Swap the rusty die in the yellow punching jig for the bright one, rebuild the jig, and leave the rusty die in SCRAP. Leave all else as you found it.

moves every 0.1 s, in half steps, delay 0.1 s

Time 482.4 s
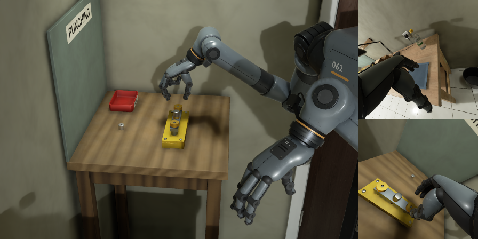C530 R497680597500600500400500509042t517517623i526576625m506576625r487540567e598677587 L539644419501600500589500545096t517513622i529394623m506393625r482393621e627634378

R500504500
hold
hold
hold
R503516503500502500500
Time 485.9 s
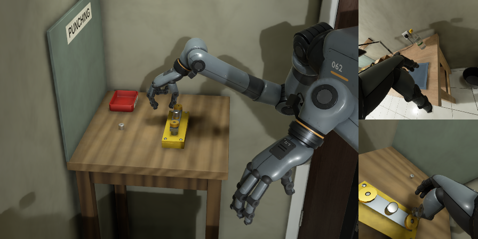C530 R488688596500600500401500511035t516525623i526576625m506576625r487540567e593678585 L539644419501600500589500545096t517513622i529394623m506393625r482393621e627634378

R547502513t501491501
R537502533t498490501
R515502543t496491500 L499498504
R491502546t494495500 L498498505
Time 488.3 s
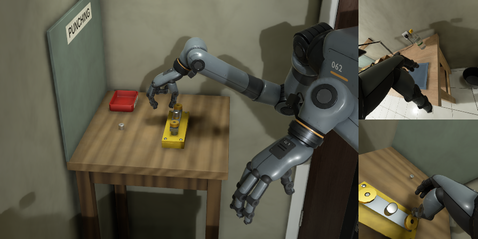C530 R488687596500600500401500510035t516524623i526576625m506576625r487540567e593678585 L539644419501600500589500545096t517513622i529394623m506393625r482393621e627634378

R547502513t501492501 L501498504
R537502533t499490501 L499498504
R514502544t496491501
R491502548t493495500
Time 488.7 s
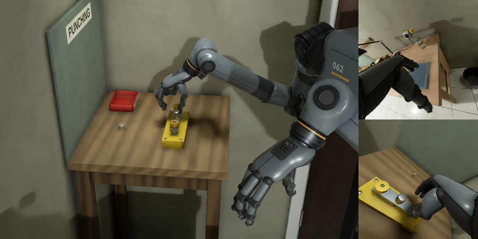C530 R495687596500600500401500511041t523518624i526576625m506576625r487540567e598678585 L540644418500600500589500545096t517513622i529394623m506393625r482393621e627634378

R469502532t493501500 L497500503
R457500511t496504500
R459500487t499505500 L499500498
R472498470t501505500
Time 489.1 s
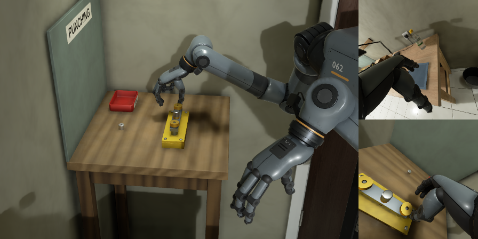C530 R489687603500600499401500511046t514513624i526576625m506576625r487540567e592677588 L539644419501600500589500545096t517513622i529394623m506393625r482393621e626634378

R494498460t503505500
R512498457t505503500 L503500497
R534500469t505498500
R548502487t504494500
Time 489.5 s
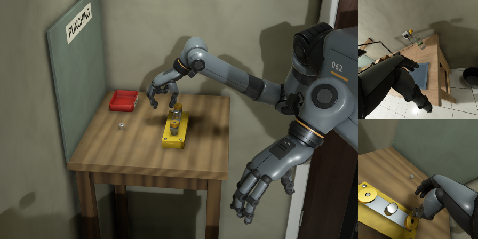C530 R488687596500600500401500510035t516524623i526576625m506576625r487540567e593678586 L539644419501600500589500545096t517513622i529394623m506393625r482393621e627634378

R549502512t502491501 L501500502
R539502531t499489501
R523502528t496491501
R510502518t495495500
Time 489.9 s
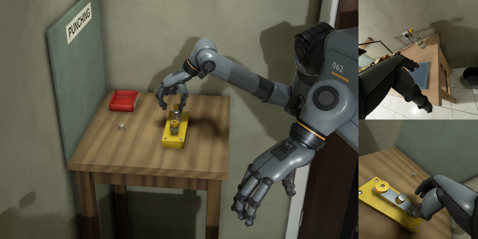C530 R496687597500600500401500511044t522516624i526576625m506576625r487540567e599678585 L540644418500600500589500545096t517513622i529394623m506393625r482393621e627634378

Rt496499500
R499500498t498503500
R497498499
R493500515t500503500
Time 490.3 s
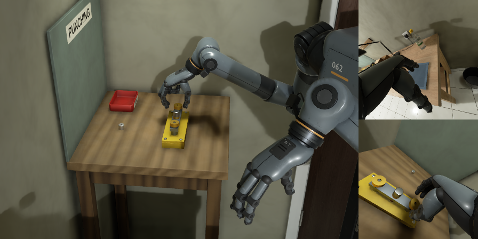C530 R496687599500600500401500511045t517514624i526576625m506576625r487540567e600678585 L539644419501600500589500545096t517513622i529394623m506393625r482393621e626634378

R483500529
R467500527t500503500
R457500509t501504500
R459500487t502505500
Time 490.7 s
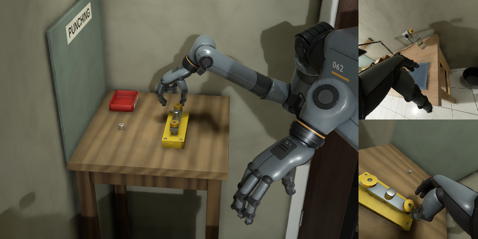C530 R493687603500600500401500511045t516514624i526576625m506576625r487540567e596677587 L540644419500600500589500545096t517513622i529394623m506393625r482393621e626634378

R470500470t502504500
R492498460t503504500
R515500459t504501500
R534500471
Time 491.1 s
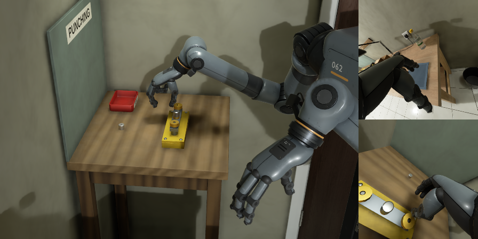C530 R486687599500600500401500511038t515522623i526576625m506576625r487540567e590677587 L539644419501600500589500545096t517513622i529394623m506393625r482393621e627634378

R547502488t502494500
R546502511t500491501
R538502529t497489501
R530502525t495490501 L501498504
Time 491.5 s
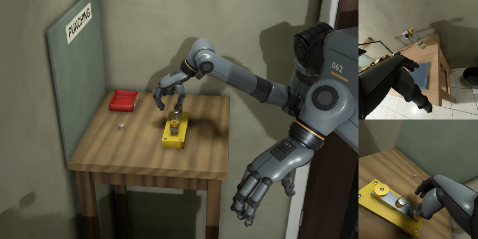C530 R494687595500600500401500511038t523521623i526576625m506576625r487540567e599678585 L539644418501600500589500545096t517513622i529394623m506393625r482393621e627634378

R524504513t493495500
Rt497500500
R503500497t499503500
R501498496
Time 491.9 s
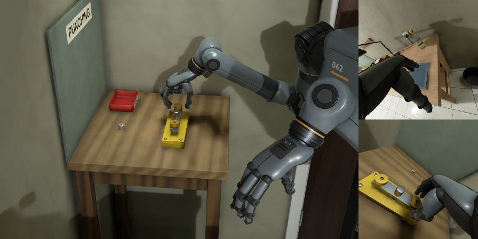C530 R498687599500600500401500511045t516514624i526576625m506576625r487540567e602678585 L539644419501600500589500545096t517513622i529394623m506393625r482393621e626634378

hold
R500500500
hold
Rt500503500i500498500m500497500
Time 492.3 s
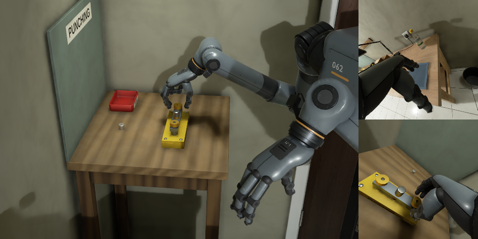C530 R498687598500600500401500511043t517517624i526576625m506576625r487540567e602678585 L539644419500600500589500545096t517513622i529394623m506393625r482393621e626634378

R502500499t500509500i499492500m500491500
R504502499t500506500i499494500m500494500
R504502501t501515497i499493499m500494498r500500499
Rt500501500i500499500m500498500r500501500
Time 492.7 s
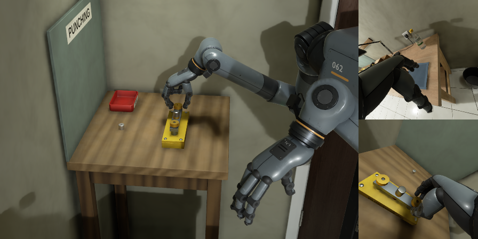C530 R499687598500600500401500511030t517523624i526570625m506569625r487540567e602678585 L539644419501600500589500545096t517513622i529394623m506393625r482393621e627634378

Rt500499500i500496500m500496500r500500501
Rt502516495i499491498m500493498r500500499
Rt504537485i499482494m500484493r500500497
Rt506545476i498477491m500480490
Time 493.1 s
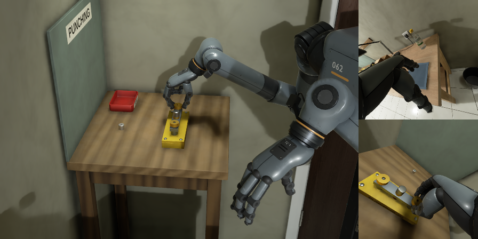C530 R499688598500600500401500511021t517528623i525567624m506564623r487540566e602678585 L539644419501600500589500545096t517513622i529394623m506393625r482393621e627634378

R500496500t507545475i498476490m500481490r500500497
R498490501t507543476r500500497
R498484501t507538481i498478492m500483492r500500497
R498476501t506533485i499483494m500487494r500500497
